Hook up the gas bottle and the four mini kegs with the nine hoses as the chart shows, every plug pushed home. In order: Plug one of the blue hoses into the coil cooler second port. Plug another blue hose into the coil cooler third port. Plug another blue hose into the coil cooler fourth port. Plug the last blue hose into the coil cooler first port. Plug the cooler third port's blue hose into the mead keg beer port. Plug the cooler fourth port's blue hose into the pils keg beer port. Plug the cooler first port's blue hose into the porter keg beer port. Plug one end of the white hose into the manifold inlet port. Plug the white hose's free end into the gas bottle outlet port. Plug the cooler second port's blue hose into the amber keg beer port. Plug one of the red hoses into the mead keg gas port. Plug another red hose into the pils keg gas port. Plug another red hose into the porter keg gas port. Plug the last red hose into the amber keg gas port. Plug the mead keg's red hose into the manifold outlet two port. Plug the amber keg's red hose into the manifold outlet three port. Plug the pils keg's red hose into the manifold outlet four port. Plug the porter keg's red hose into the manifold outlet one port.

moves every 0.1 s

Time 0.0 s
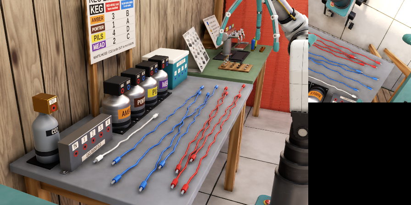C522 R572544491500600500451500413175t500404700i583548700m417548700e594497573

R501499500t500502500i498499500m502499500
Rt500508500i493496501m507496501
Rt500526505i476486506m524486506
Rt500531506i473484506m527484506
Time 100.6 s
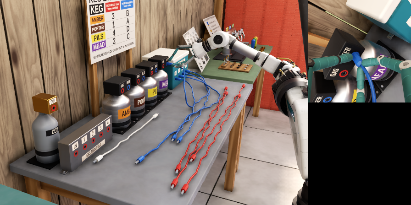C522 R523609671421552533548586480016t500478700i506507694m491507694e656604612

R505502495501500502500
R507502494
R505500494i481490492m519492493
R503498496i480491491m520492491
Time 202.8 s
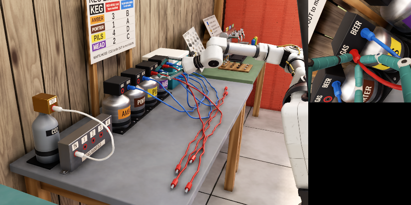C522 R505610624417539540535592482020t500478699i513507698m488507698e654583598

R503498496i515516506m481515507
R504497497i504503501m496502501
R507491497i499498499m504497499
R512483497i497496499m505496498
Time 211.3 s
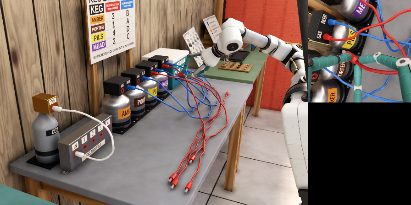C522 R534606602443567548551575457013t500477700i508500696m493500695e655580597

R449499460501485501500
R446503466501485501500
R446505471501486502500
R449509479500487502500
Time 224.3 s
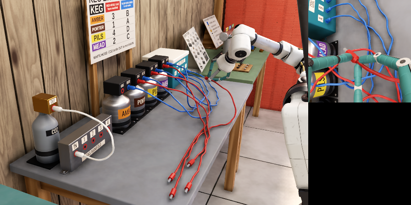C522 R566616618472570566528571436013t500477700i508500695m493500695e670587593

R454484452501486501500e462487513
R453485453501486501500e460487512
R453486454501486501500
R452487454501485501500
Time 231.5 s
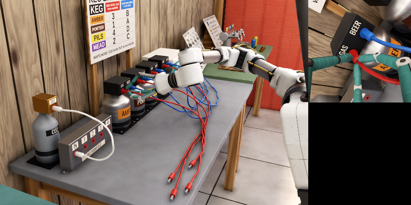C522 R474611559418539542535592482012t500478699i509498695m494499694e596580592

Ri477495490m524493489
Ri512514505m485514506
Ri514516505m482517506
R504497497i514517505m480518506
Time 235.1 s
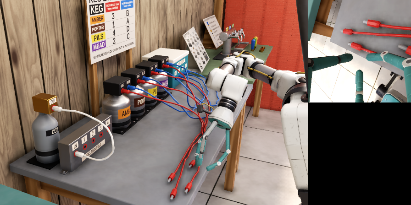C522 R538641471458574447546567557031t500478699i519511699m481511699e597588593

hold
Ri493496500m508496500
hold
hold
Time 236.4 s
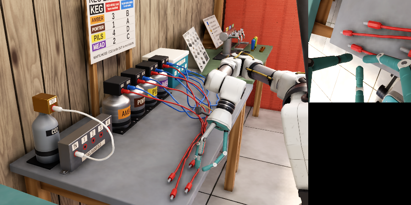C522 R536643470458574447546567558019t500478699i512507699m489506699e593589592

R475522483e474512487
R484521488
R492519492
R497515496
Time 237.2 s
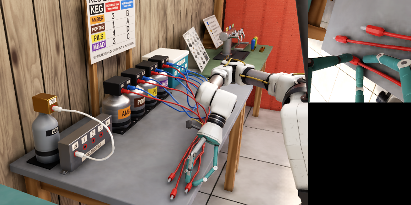C522 R529653465458574448546567558019t500478699i512507699m489506699e585595587

Ri494497500m513492495
Ri476486489m518489491
Ri477487489
Ri482493491m514495493
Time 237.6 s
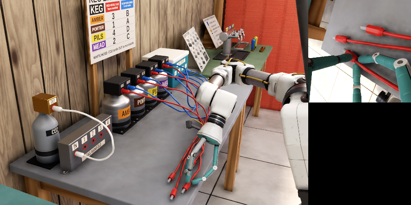C522 R529653465458574448546567558013t500477700i508499697m492498696e585595587

Ri484496492
Ri485497493
hold
hold
hold
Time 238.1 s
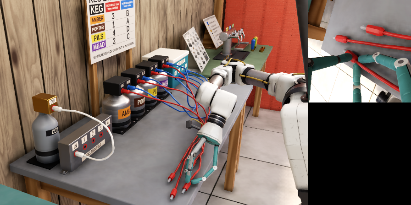C522 R529653465458574448546567558013t500477700i508499697m492498696e585595587

R501490500
R502481502500501500500
R502469506500507501500
R501463509500514501500e506474503
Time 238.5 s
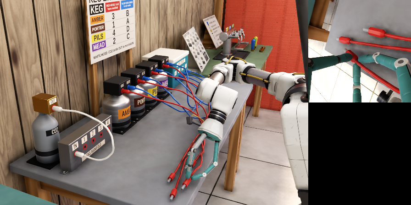C522 R529648466457574448547567557013t500477700i508499697m492498696e586592588

R495460514499519501500e507470502
R489461518499522502500
R481465522498524502500
R476470524499524502500
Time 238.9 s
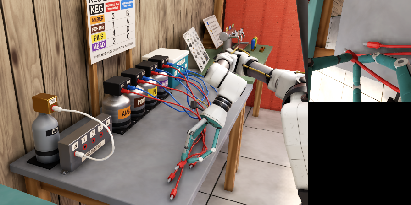C522 R525636473445573459558569544013t500477700i508499697m492498696e587582588

R470476526499524502500
R467480526499524503500e496486494
R464485526499525503500e492487493
R462489525499525503500e487490489
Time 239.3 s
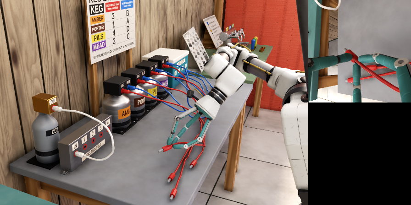C522 R514629483434571474566571525013t500477700i508499697m492498696e585577586

R461494524500525503500e483492488
R459497523500524503500e480495485
R458500522500524503500e477497482
R458502520500525503500
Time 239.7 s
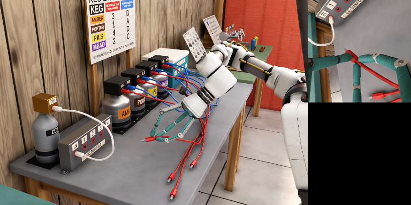C522 R500628492427569493568573506013t500477700i508499697m493498696e578574581

R457505519501525503500
R456507517501525503500
R455510515501524503500
R455512513501524503500e467507469
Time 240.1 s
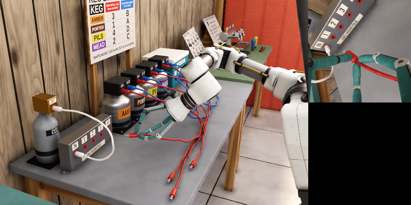C522 R485630500427566514565575487013t500477700i508499697m493498696e568575573

R454516510501522503500e468509468
R453519508501519502500e470511468
R455522504501512502500
R459523500501506501500
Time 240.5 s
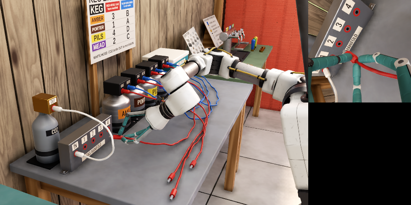C522 R470636504430565531559576474013t500477700i508499697m493498696e558578562

R468521496
R477516493
R487510494
hold
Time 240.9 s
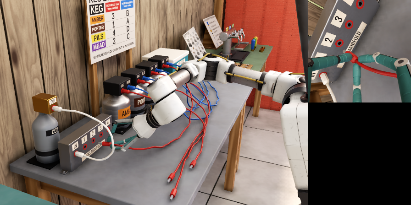C522 R461642503431564532559576473013t500477700i508499697m493498696e553583557

hold
hold
R498499498501505502500
R495499498501510503500
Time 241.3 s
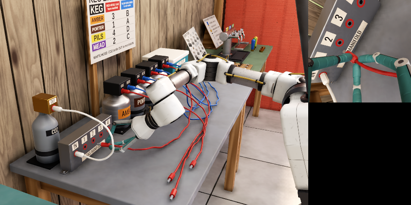C522 R460643503431564533558577473013t500477700i508499697m493498696e553583557

R492499497502514504500
R491499498502515503500
R491499500502511502500
R491499502
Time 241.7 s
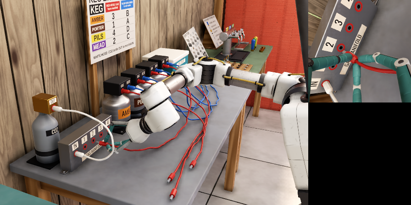C522 R458642504434561544551579466013t500477700i508499697m493498696e548584549

R494499502501503501500
hold
hold
hold
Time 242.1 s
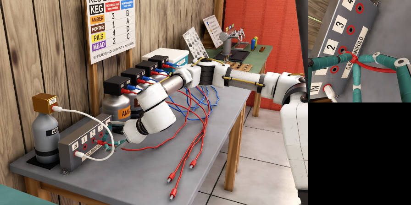C522 R456642504435560546549580465013t500477700i508499697m493498696e547584547

R500498500
R499498501
R498498502
R496498502
R494498502
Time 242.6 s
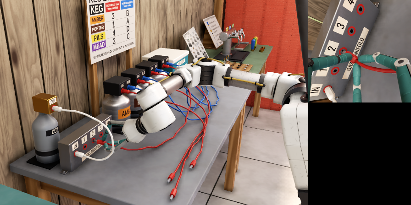C522 R456642505435560546549580465013t500477700i508499697m493498696e547584548

R493498502
R492499503502497504500
R491500503505494508500
R490500505507492511500
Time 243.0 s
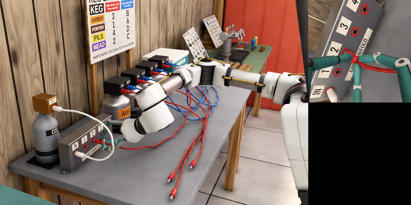C522 R453642506432557546547582468012t500478699i509500697m493499695e548584549

R488500507508492512500m523495490
R484500509507491512500m527495488
R480498511507492512500m526494488
R479498512505494509500i474493489e504501507
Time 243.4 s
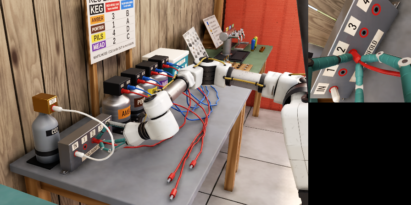C522 R450641507421544542539590479013t500478699i512503696m496502695e549585552

R481498511i473493489
R483496511
R485497510
R494499506501501502500
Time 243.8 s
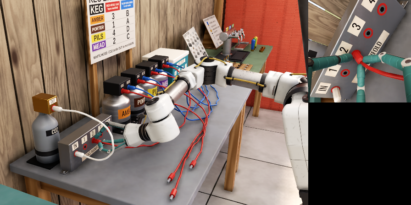C522 R448641507418541541537591482015t500478699i512506694m497505693e550585552

R502501503
R507502500
R510502498
R508501498i474494490m525492489
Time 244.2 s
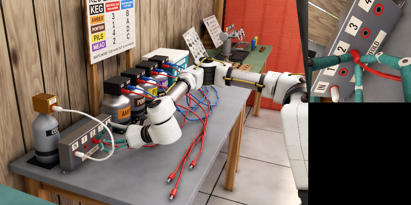C522 R450642507418540541535592482012t500478699i510501695m495500694e550585552

Ri475495490
Rm526494489
hold
Ri475496489
hold
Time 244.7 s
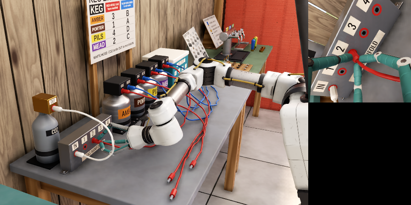C522 R451642507418539542535592482012t500478699i510500695m495499694e550585553

R503498498i510513505m484514506
Ri512515505m481517507
R504498498i514515505m480517506
R503497498i504502501m495503501
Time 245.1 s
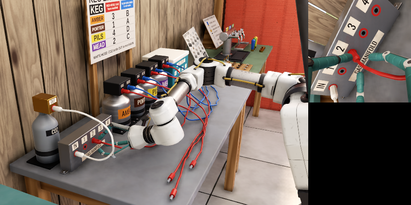C522 R452642507418539542535592482039t500478699i522515701m476516701e550585553

R506495496i498497499m504497499
R511490494m505495499
R518486491500498500500i498498499m503497499
R525481488499494499500e509485512
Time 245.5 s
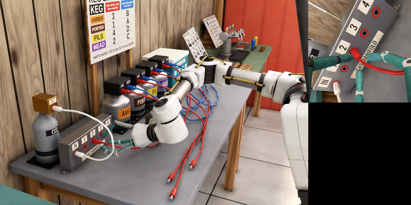C522 R455639505417539541535592483031t500478699i519511699m481511700e551584553

R531479487499489497500
R534478486499484495500
R536481486498480494500
R537483486498478494500
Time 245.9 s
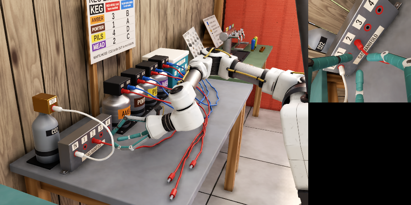C522 R466633500414544524543590488031t500478699i519511699m481511700e557577561

R537485485499477493500e536484537
R537487484499477493500e537484534
R537490483500477493500e537486532
R537492483500477493500e537489530
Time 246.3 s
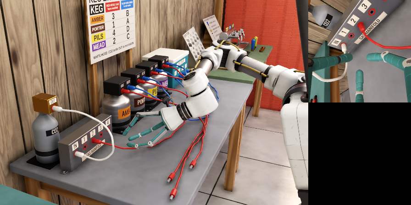C522 R478630494414551502551586500031t500478699i519511699m481511700e568572573

R536494482500477493500e536490527
R536496482500477493500e535492524
R535498482501477493500e534492523
R535499481501477494500e532492520
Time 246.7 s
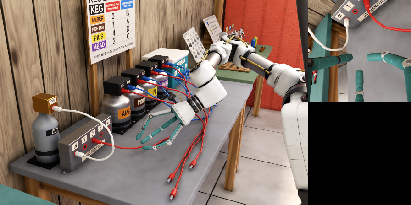C522 R491629487421558481556582514031t500478699i519511699m481511700e579568580

R534501481501477494500
R534502480502477493500
R534504480503477493500
R533505480503477494500e517496507
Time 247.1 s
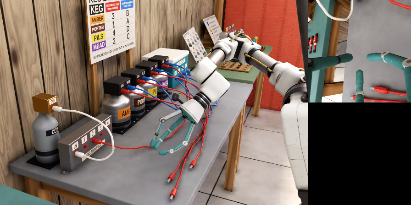C522 R503631480433564463556577531031t500478699i519511699m481511700e587566585

R532506480503477494500e514498507
R532508479503477495500e510502506
R531509478504477495500
R530511478504477495500
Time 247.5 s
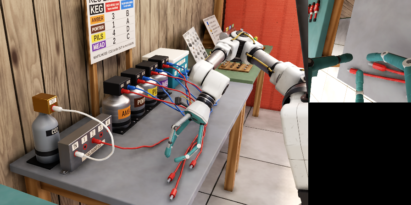C522 R514634472448569451550572548031t500478699i519511699m481511700e590565586

R528512479504479496500
R524513481504481496500
R519512483503485497500
R514512485502490498500
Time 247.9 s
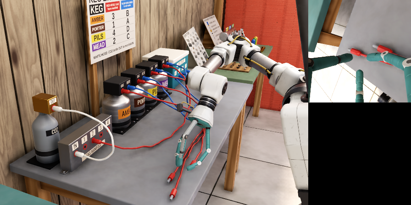C522 R522639466461573444542568560031t500478699i519511699m481511700e587569586

R510511488
R506507493501497500500
hold
hold
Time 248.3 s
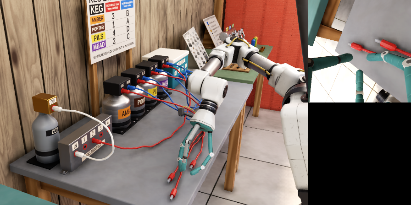C522 R524641464464574443540567562031t500478699i519511699m481511700e585570585

hold
hold
R490508490
R480516482e475505485
R475523478500501499500
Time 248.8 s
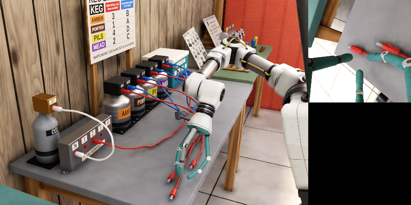C522 R521645461464574443540567562031t500478699i519511699m481511700e582571583

R477524479
R485522485
R493519491
R497514496
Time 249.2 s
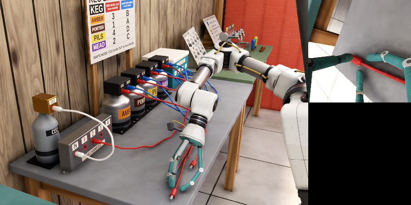C522 R515652457464574444541567562030t500478699i519509699m481511700e573574577

R500510498
hold
Ri500505501
Ri500506501
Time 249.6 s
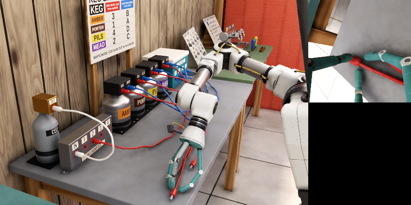C522 R515653457464574444541567562027t500478699i518506699m482508699e572575577

Ri501508501m499504501
hold
Ri501509502m499505502
Ri475490491m524489491
Ri474490490
hold
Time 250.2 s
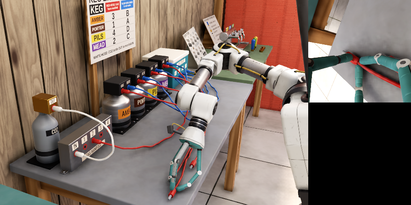C522 R515654457464574444541567562012t500478699i507501695m492502695e572576577

R501499498500500500500m515495494
Ri485496494
hold
R500499499
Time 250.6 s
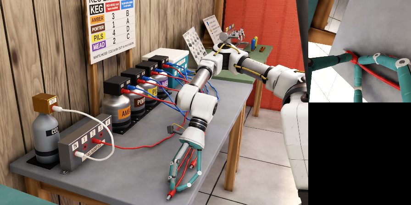C522 R516654457464574444541567562012t500477700i507500695m492501695e572576577

hold
hold
hold
R503491499
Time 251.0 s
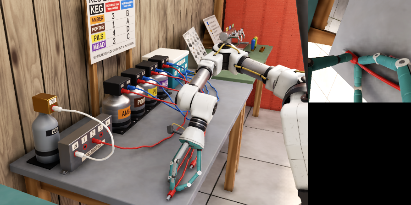C522 R515654457464574444541567562012t500477700i507500695m492501695e572576577

R504482500500501500500
R503474504500506501500
R499470510499513501500e514474503
R492470518499518501500
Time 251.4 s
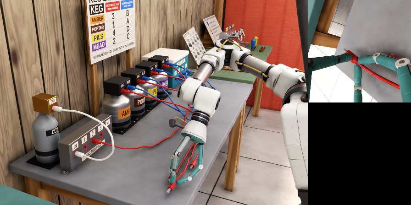C522 R516647459460574446544567559012t500477700i507499695m492500695e575571578

R486472524499521501500
R481477528499523501500
R478480530499524502500
R476483531499524502500e511487503
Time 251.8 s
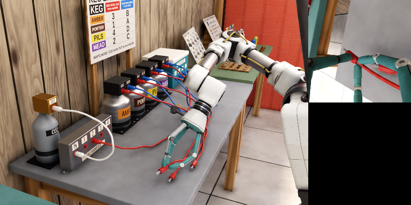C522 R509639468447573456556569546012t500477700i507499695m492500695e580563579

R474486531499524502500e507490501
R473488531499524502500e504492500
R473491531499523502500e501495498
R472492531500523503500
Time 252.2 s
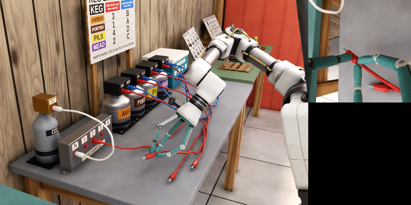C522 R500635480436571471565571528012t500477700i507499695m492500695e581560579

R472494531500524503500
R471496530500524503500
R470498530500524502500e488499491
R470500529501524502500e484500488
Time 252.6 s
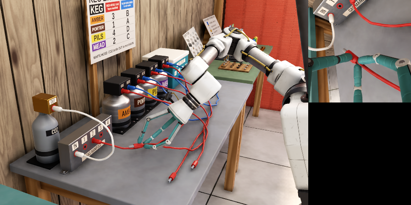C522 R490634492428569489568573510012t500477700i507499695m492500695e579560577

R469501529501524502500e482501486
R469503528501524503500e480503485
R469506528501523503500e479504483
R469509527501523503500
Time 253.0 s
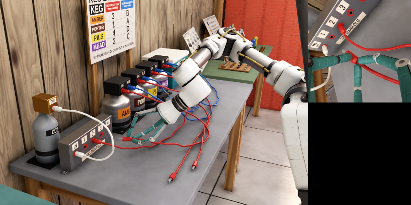C522 R479635503426567509567574492012t500477700i507499695m492500695e572560572

R470511525501522502500
R473513521501521502500
R476515517501518502500
R482515511501513502500
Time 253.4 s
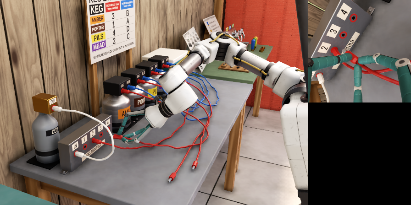C522 R470639512429565526561576477012t500477700i507499695m492500695e564563565

R487514507501509501500
R492509504
hold
hold
